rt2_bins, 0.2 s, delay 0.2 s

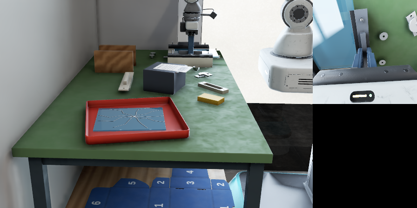R 451 -53 69, 0 0 -100, -6 100 0, 10. Base. Camera 435 1506 402, 9 -93 -34, -99 -10 0

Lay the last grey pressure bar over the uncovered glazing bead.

0 128 128 128 128 128 128 185 128 128 128
